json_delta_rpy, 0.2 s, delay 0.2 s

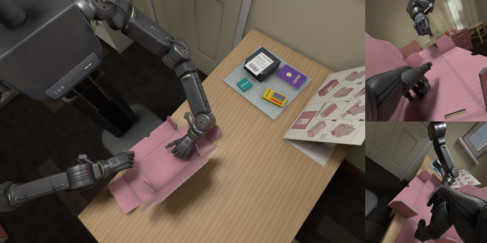R 352 -101 875, 5 7 -100, 20 98 8, 21, tips 14 16 91, 14 62 92, 5 37 63, -8 34 56, -17 32 50. L 454 80 790, -17 -28 -94, -9 96 -27, 0, tips 56 -75 72, 19 -50 97, 4 -47 101, -10 -49 98, -25 -44 85. Base. Camera 656 -3 1669, -30 21 -93, 73 67 -8

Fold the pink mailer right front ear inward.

{"right": {"position": {"x": -1.1, "y": -0.2, "z": -4.4}}}
